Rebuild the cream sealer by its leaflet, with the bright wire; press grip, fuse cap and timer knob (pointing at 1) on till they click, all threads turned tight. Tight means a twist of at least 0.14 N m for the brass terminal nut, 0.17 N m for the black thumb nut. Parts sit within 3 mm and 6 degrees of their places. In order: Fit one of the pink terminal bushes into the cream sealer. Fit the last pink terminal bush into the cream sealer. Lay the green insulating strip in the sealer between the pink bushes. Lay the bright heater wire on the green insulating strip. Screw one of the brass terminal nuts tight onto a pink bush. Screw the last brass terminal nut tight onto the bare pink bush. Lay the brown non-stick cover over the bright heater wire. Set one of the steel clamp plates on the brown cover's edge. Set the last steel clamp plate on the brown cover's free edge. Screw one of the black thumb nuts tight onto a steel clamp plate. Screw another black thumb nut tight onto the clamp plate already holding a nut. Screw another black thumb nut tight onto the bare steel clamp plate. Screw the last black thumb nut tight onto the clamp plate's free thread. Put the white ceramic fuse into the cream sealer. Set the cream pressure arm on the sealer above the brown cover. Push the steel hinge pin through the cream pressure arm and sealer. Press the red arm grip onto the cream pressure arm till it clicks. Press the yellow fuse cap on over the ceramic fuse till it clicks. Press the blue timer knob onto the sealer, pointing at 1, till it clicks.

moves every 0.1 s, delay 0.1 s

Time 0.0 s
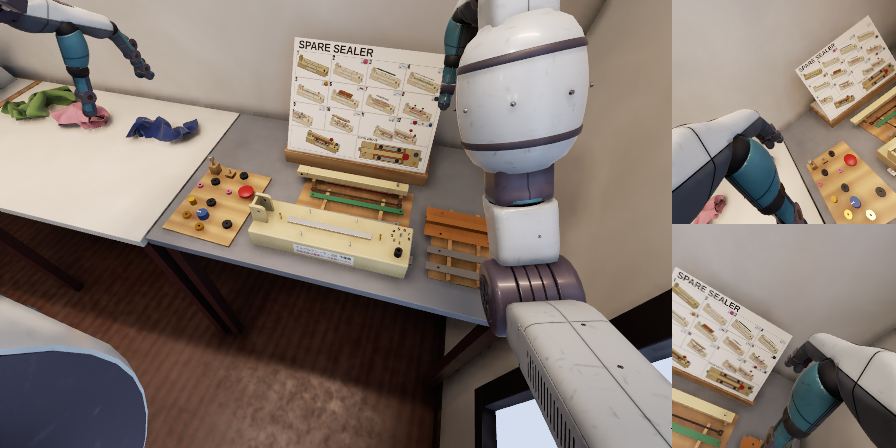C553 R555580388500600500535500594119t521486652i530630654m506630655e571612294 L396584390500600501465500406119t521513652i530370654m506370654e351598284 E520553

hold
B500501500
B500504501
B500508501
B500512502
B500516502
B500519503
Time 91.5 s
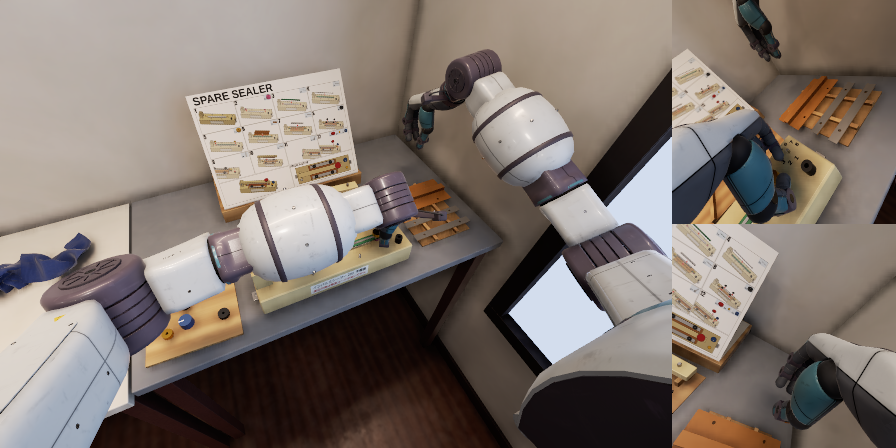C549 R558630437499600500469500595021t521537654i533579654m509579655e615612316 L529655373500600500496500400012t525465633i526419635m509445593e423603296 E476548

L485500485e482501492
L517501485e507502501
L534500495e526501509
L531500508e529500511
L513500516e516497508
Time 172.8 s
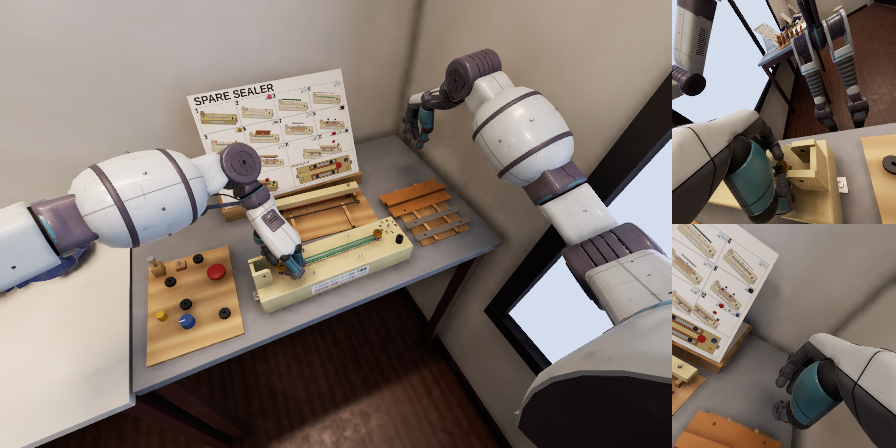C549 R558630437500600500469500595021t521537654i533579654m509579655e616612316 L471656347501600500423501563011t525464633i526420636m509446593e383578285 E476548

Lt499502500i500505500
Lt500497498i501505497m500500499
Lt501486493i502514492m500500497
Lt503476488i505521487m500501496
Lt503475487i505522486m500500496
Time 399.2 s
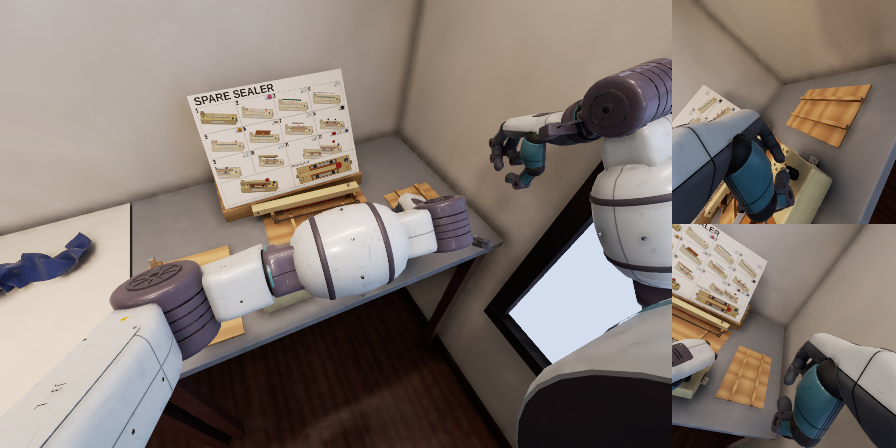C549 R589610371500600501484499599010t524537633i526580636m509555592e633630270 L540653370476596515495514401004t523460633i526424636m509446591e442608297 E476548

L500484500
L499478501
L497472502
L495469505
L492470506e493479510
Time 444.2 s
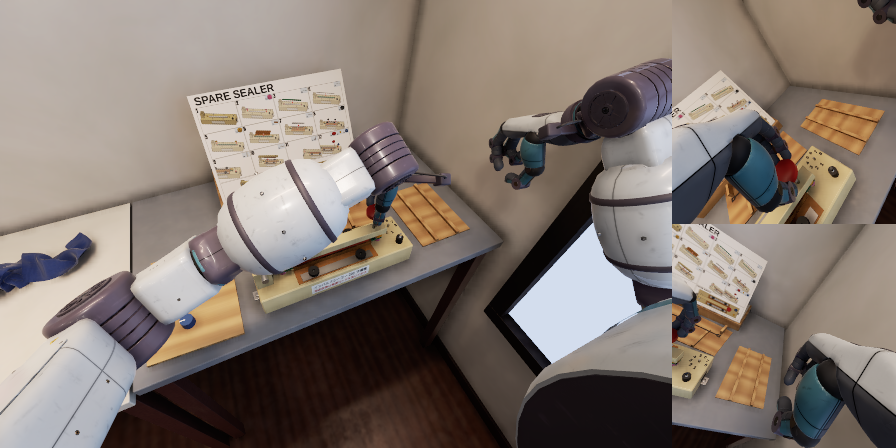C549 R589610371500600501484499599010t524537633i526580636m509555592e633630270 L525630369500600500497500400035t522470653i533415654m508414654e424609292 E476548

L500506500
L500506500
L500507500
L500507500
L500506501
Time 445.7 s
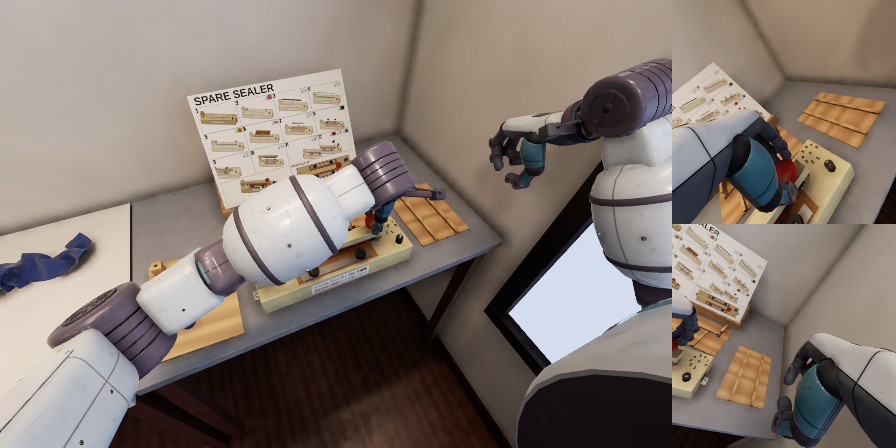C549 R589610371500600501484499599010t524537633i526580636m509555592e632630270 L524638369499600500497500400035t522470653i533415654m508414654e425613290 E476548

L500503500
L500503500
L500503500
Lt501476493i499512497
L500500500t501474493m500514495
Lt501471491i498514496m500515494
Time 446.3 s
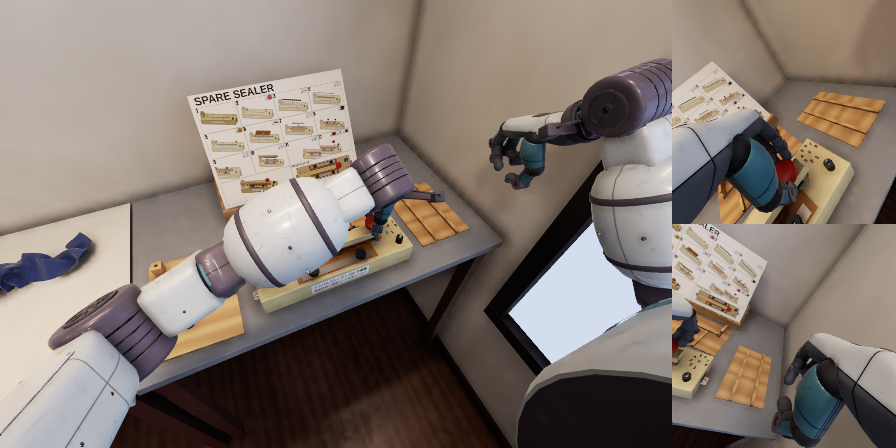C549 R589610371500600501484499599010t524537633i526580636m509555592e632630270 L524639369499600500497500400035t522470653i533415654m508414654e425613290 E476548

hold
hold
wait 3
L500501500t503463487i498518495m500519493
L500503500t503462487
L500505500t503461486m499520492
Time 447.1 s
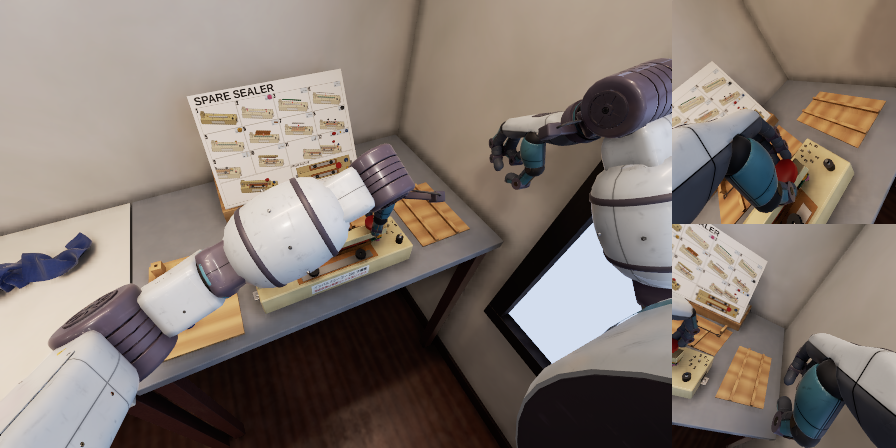C549 R589610371500600501484499599010t524537633i526580636m509555592e632630270 L525639369499600500497500400035t521470653i533416654m509414654e425613290 E476548

L500506500t504459485i497519494m499521492
L500507500t504457483i497520493m499522491
L500509500i497521494
L500510500i497520494
L500511500
L499513500
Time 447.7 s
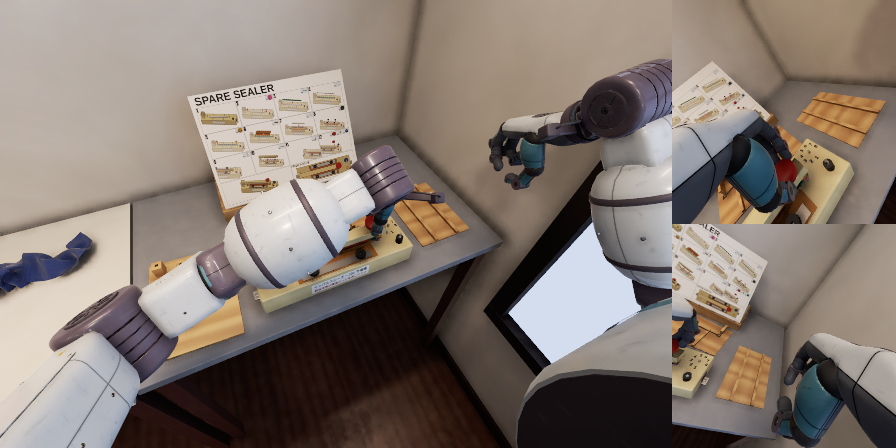C549 R589610371500600501484499599010t524537633i526580636m509555592e633630270 L525640370499600501497501400034t521469653i534416654m510414654e425614290 E476548

L499514500
L499515500
L499515501
L499517501
L499518500
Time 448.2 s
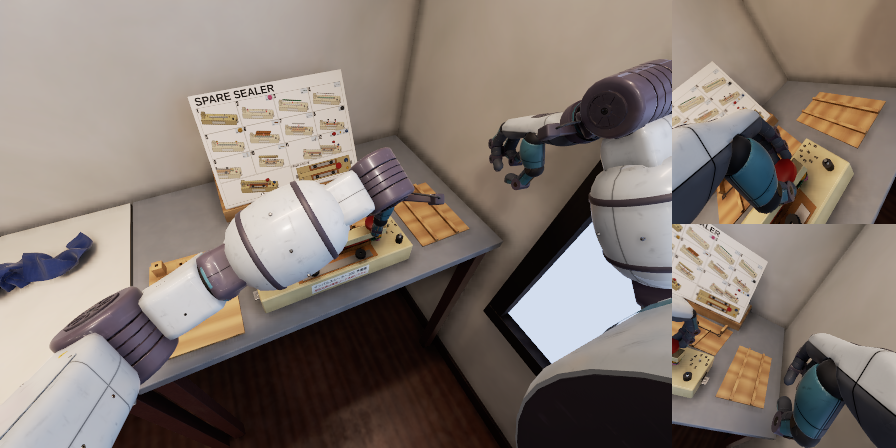C548 R589610371500600501484499599010t524537633i526580636m509555592e633630271 L525640370500600501497501400034t521469652i533416654m509414653e425614290 E476548

L499519500
L499520500
R500502503 L500501502499500500500t505457484m498521493
L499498501
R500500502
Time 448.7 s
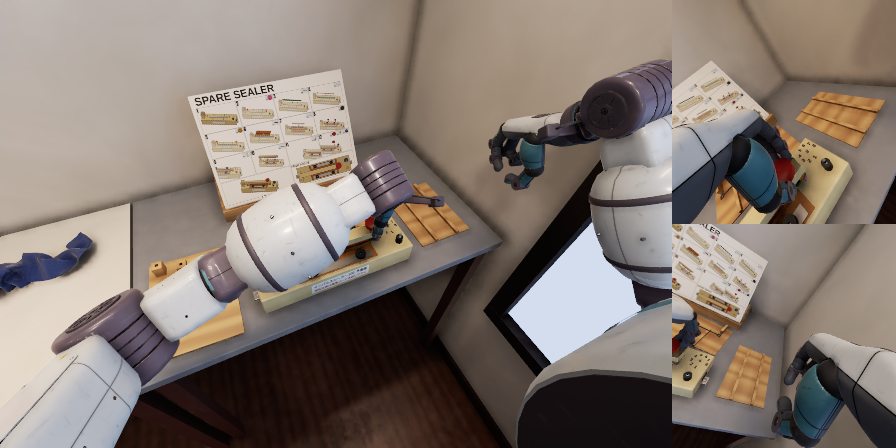C549 R589610371500600501484499599010t524537633i526580636m509555592e633630270 L525641370500600501497501400033t521469653i533417654m509414653e425615289 E476548

hold
hold
L499500500
hold
L499500499499499501500t502476493i499511497m500513496
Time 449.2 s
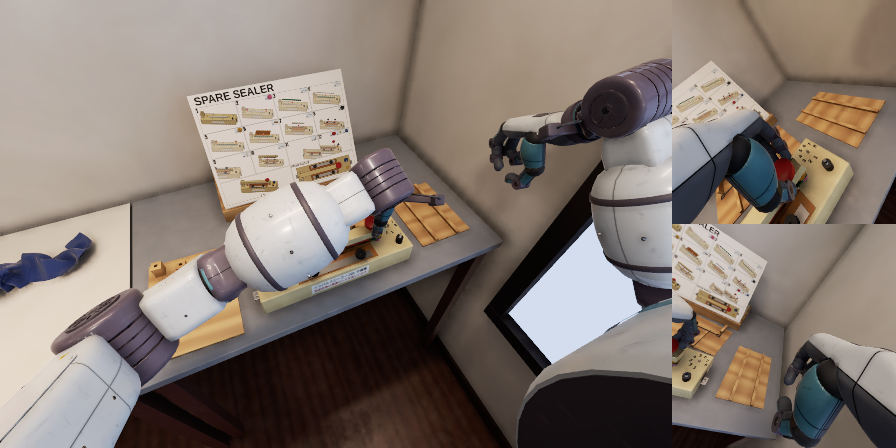C549 R589610371500600501484499599010t524537633i526580636m509555592e632630270 L525641369500600501497501400033t521469653i533417654m508413654e425615289 E476548

Lt500498500i500501500m500501500
L499500499t500501500i500499500m500499500
hold
Lt500500499i499500500
Li499500500m500500499
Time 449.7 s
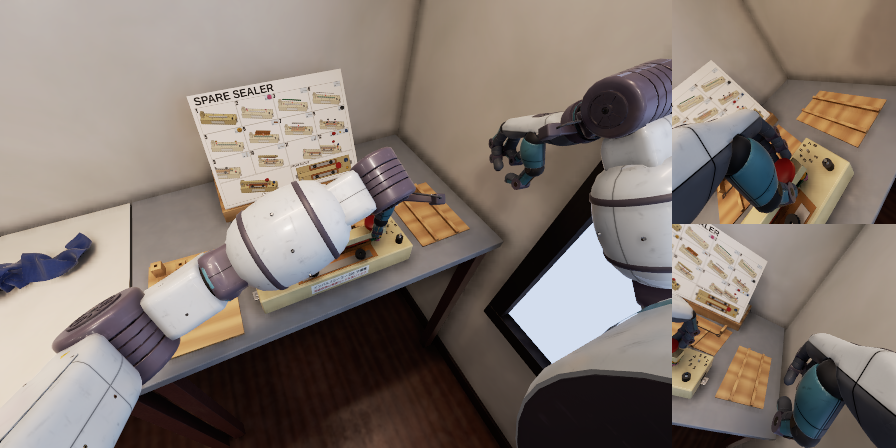C549 R588610371500600501484499599010t524537633i526580636m509555592e632630270 L525641369499600501498501400038t522471653i533415654m508412654e425615289 E476548

Lt500504500i499496500m500496500
Lt500509500i500492500m500492500
Lt500508501i501490500m501493501
Lt500503500i501495500m501497500
Li501500500m501501500
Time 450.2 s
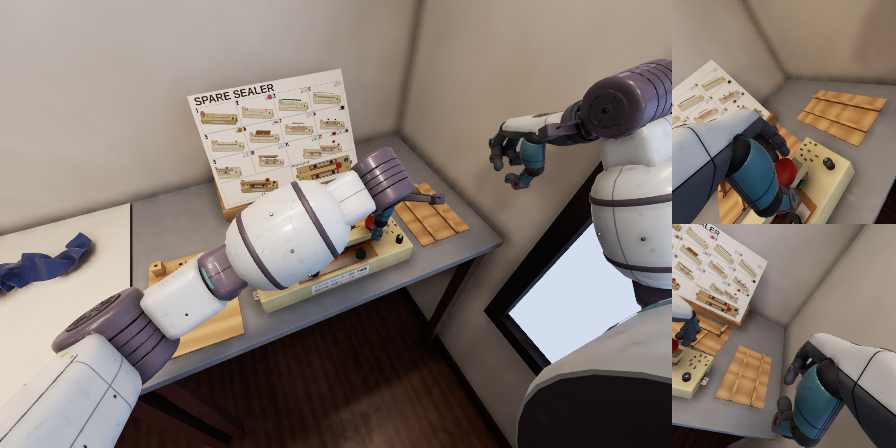C549 R589610371500600501484499599010t524537633i526580636m509555592e632630270 L524641369499600500498500400054t521479653i533405654m508404654e425615289 E476548

Lt500498500m500503500
Li500502500
hold
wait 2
L500497500
L500492500
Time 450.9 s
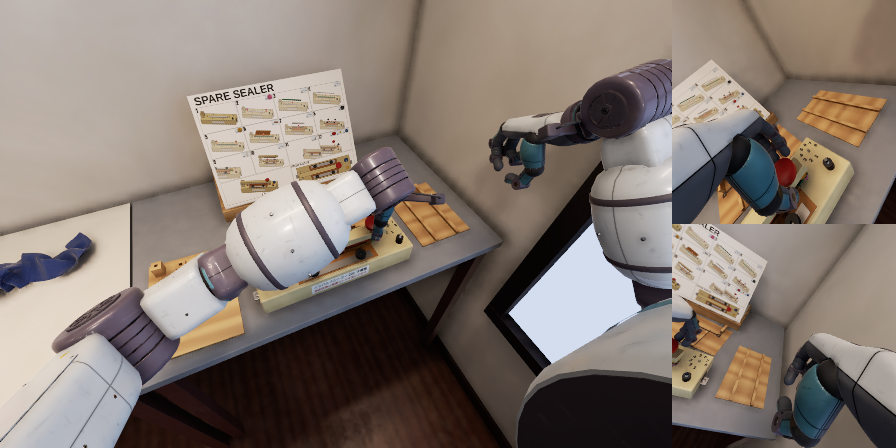C549 R589610371500600501484499599010t524537633i526580636m509555592e632630270 L525641369499600500498500400050t522477653i534407654m509407654e425615289 E476548

L496486500
L487483499
L475486499
L464492499500501500500e469495491
L454500499e462496485
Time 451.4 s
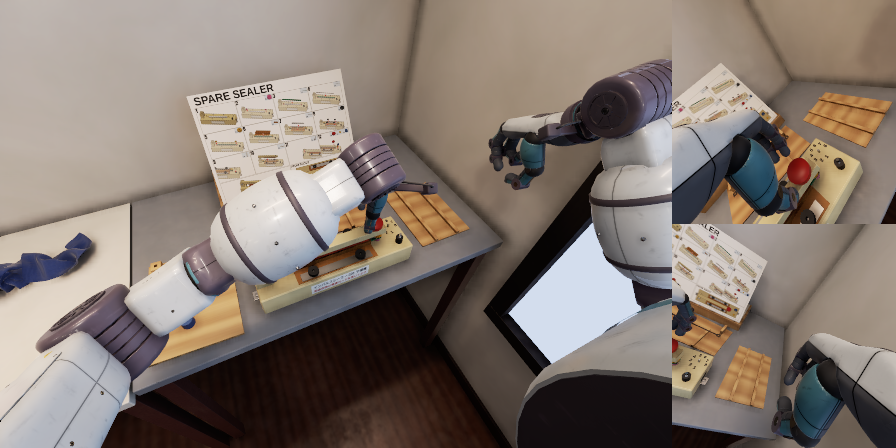C549 R588610371500600501484499599010t524537633i526580636m509555592e632630270 L518634369499600501498501400050t522477653i534407654m509407654e422613289 E476548

L448504499499501500500e458499480
L446508499499501500500e458501476
L446510499e459501475
L446510499500501500500e460499473
L446510498e462499472
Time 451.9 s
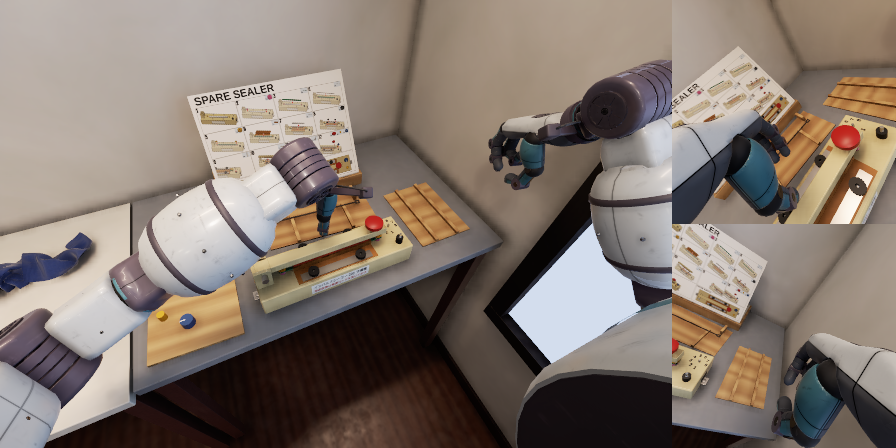C549 R589610371500600501484499599010t524537633i526580636m509555592e632630270 L495636369499600501496501400050t522477653i534407654m509407654e402612279 E476548

L446509498499501500500e463497471
L446509498499501499500e464496471
L447510495e465496469
L447510491500501500500
L448510486
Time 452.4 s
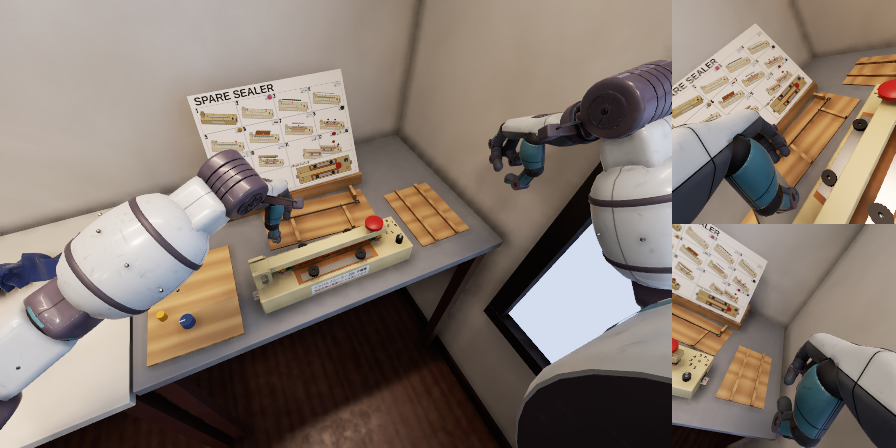C549 R589610371500600501484499599010t524537633i526580636m509555592e632630269 L465642367499600500494500400050t522477653i534407654m509407654e383611265 E476548

L449510482500502500500
L452510477e467493459
L454509473e468491457
L456511469499501500500e470491455
L457510467e473490453
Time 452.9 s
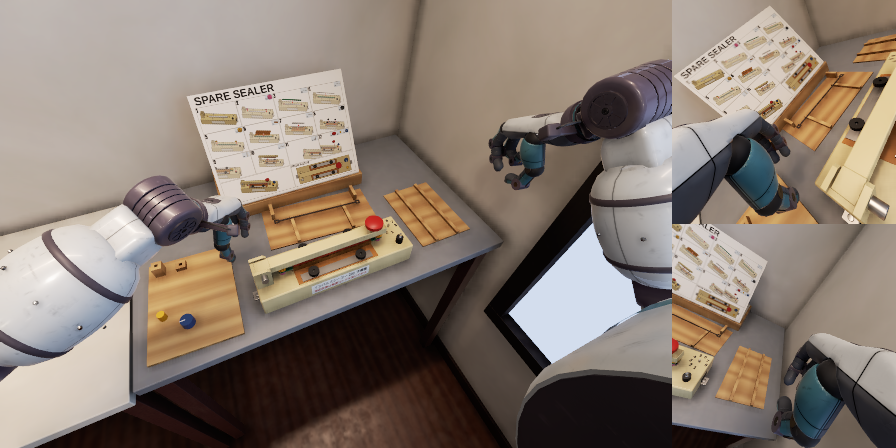C549 R589610371500600501484499599010t524537633i526580636m509555592e632630270 L441647356499600500492500400050t522477653i534407654m509407654e366608245 E476548

L458509466499501500500e474488452
L458509466e476486451
L459510466499501499500e477484451
L459509467
L461509469500501500500
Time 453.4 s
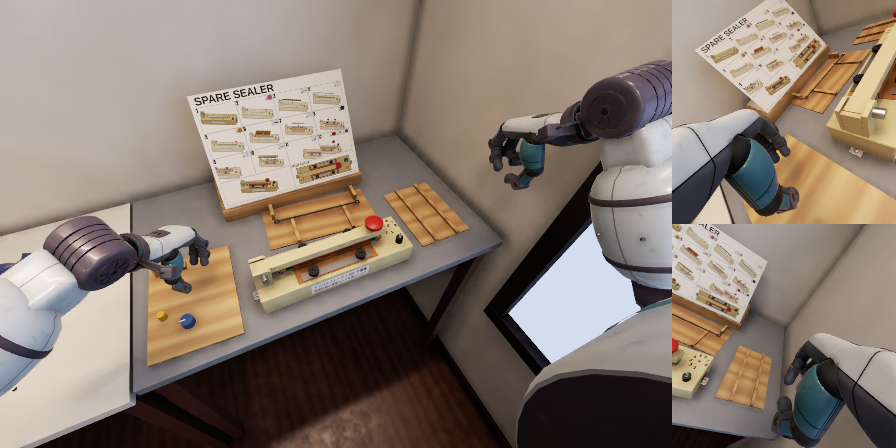C549 R588610371500600501484499599010t524537633i526580636m509555592e632630270 L421651342499600500490500401050t522477653i534407654m509407654e353602221 E476548

L465508472500501500500
L470507476
L475506480
L480505484
L485503488
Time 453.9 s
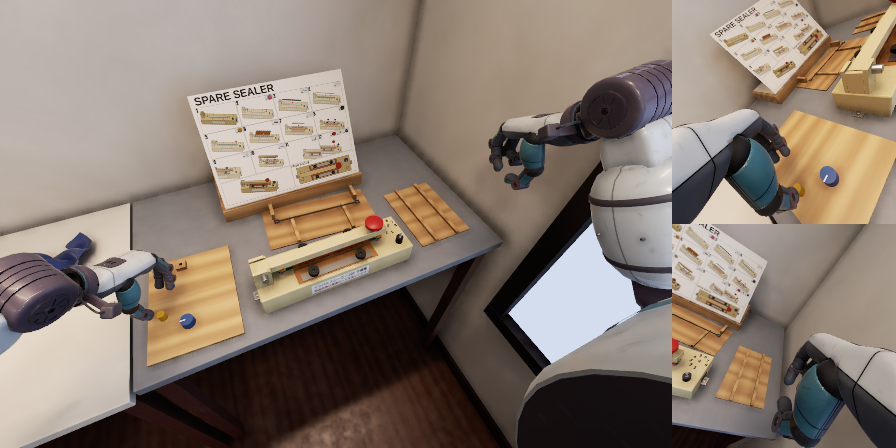C549 R589610371500600501484499599010t524537633i526580636m509555592e632630270 L403655327499600500488500401050t522477653i534407654m509407654e346594201 E476548

L491502492
hold
hold
L500500501
hold
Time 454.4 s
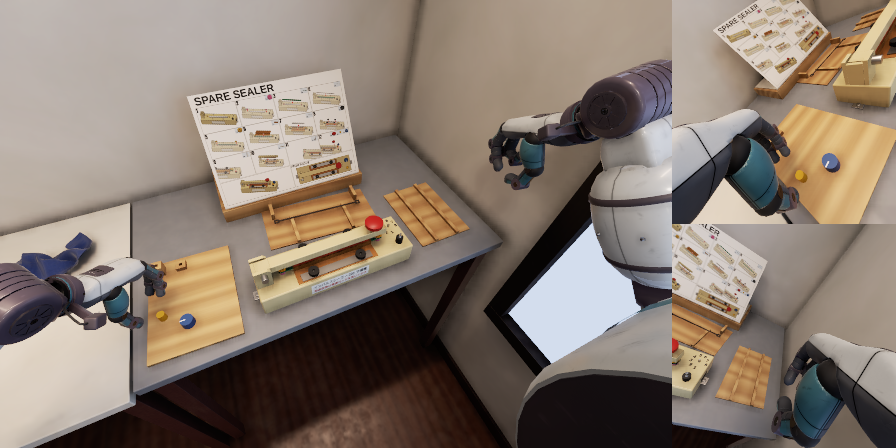C549 R588610371500600501484499599010t524537633i526580636m509555592e632630270 L400655325499600500488499401050t522477653i534407654m509407654e345591197 E476548

Li500501500m500501500
L501501500t500496500i500504500m500505500
L502502500t500493500i500508500m500508500
L503503500t500490500i500510500m500505500
L503503500t500497500i500504500m500505500
L503503500t500497500i500504500m500504500
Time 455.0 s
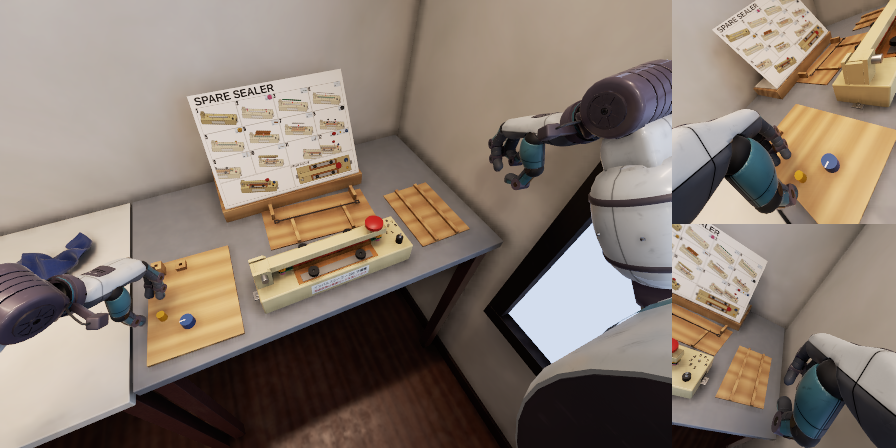C549 R588610371500600501484499599010t524537633i526580636m509555592e632630270 L401656325499600500488499401037t522471653i534414654m509413654e345592197 E476548

L503503500t500497500
L502503500i500502500
L502504500t500494499i499503499m500504499
L503509500500501499500t499500500i500500501m500501500
L504515499t500497500i500501500m500501500
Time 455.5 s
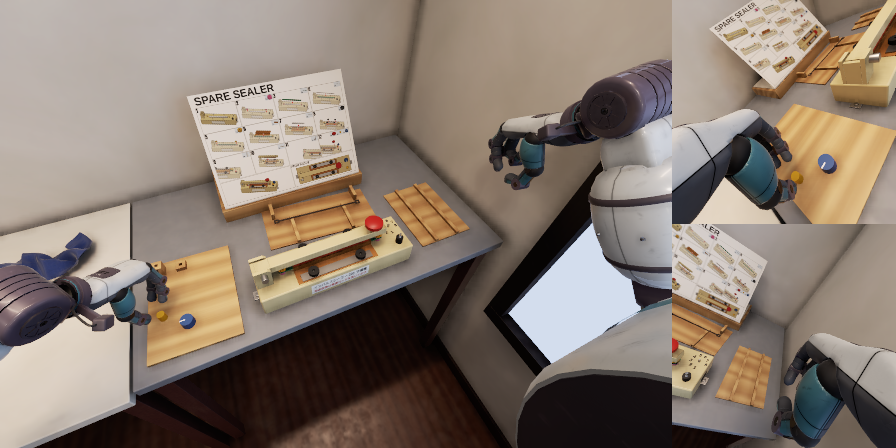C549 R588610371500600501484499599010t524537633i526580636m509555592e632630270 L402657325499600499488499401029t522467653i534418654m509417654e346593197 E476548

L502517499t500501501i500499501m500498501e502504501
L500515500i500499500e501503501
L500511501i500499500
L500509500t500501500
L500505500
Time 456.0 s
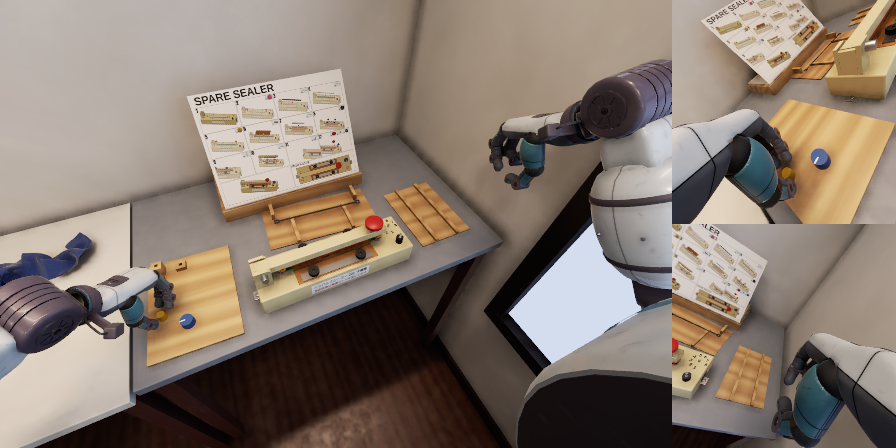C549 R589610371500600501484499599010t524537633i526580636m509555592e632630270 L403664325500600499487499401028t521466653i533418655m509418655e347595198 E476548

hold
hold
hold
Lt500496500i500503500m500504500
Lt500494500i500505500m500506500
Li500505500
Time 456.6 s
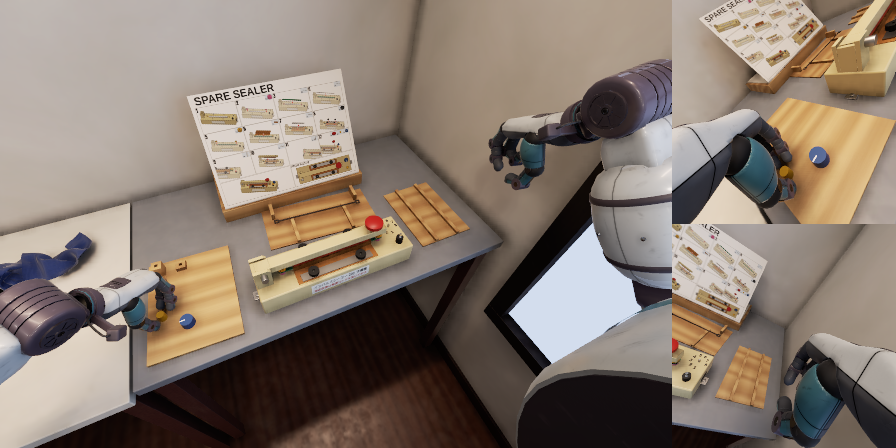C549 R589610371500600501484499599010t524537633i526580636m509555592e632630270 L403666324500600499487499401025t521465653i533419655m509419655e347595198 E476548

Lt500495500i500505500m500506500
Lt500495500i500505500m500506500
Lt500495500i500505500m500506500
Lt500495500i500506500m500506500
Lt500500499i500506500m500500499
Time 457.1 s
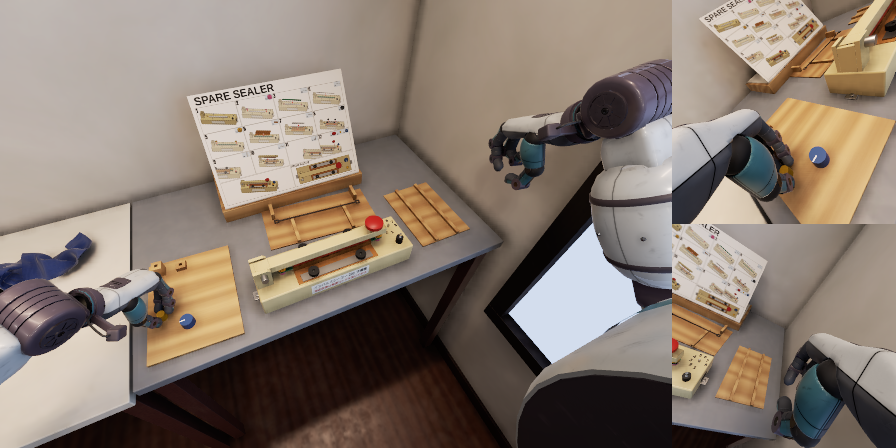C549 R589610371500600501484499599010t524537633i526580636m509555592e632630270 L403666324500600499487499401011t522458654i534426655m509428655e347595198 E476548

Lt500494498i500503499m500503498
Lt501486496i499504498m500506497
L500500500t501484495m500507497
Lt501487496i499505498
L500498500
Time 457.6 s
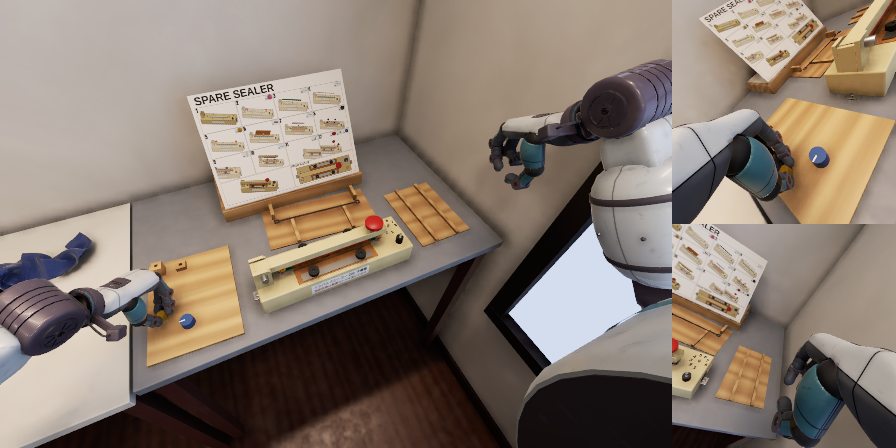C549 R589610371500600501484499599010t524537633i526580636m509555592e632630270 L403666324500600499487499401007t522455653i534428655m509429655e347595198 E476548

L501493501i498507497
L504488503
L510486507
L517486512
L523486517
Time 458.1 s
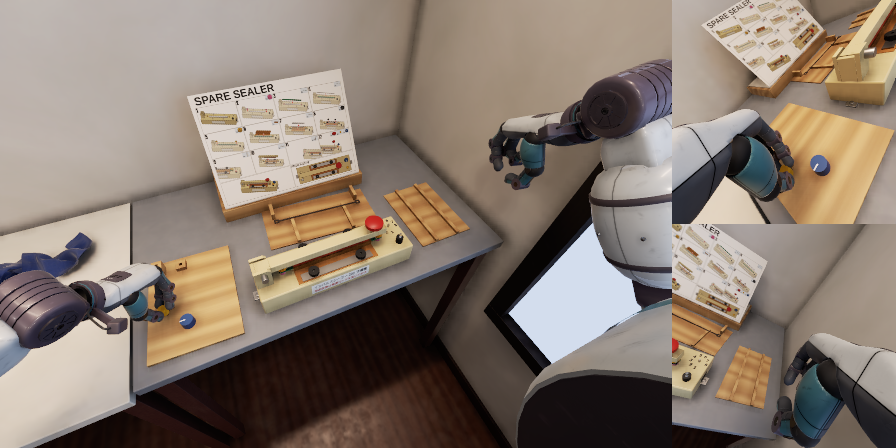C549 R589610371500600501484499599010t524537633i526580636m509555592e632630270 L406661326500600500487500401007t522456653i533428654m509429654e347595199 E476548

L529486522
L535487526
L540487528e515516543
L542487530e517515546
L543486532501500501500e520514548
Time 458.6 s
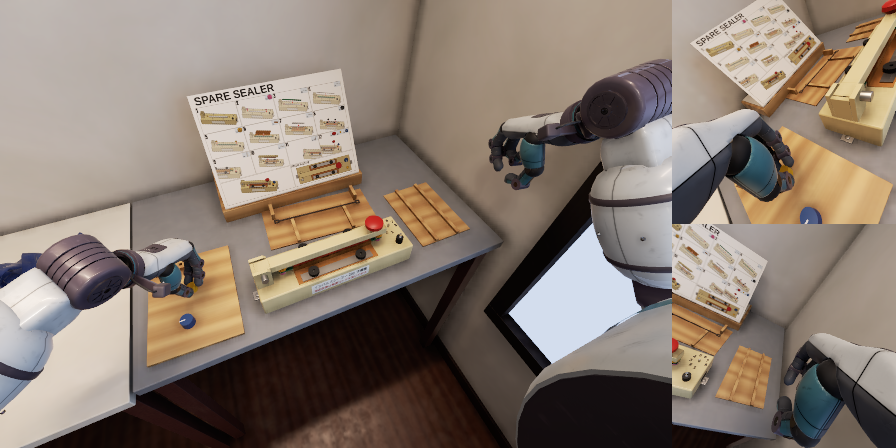C549 R589610371501600501484500599010t524537633i526580636m509555592e633630270 L422655338500600499488499401007t522456653i533428654m509429654e352602215 E476548

L545487532e523515549
L545486532e525513549
L544487532e527510549
L544486531e528508547
L545486530e530506546
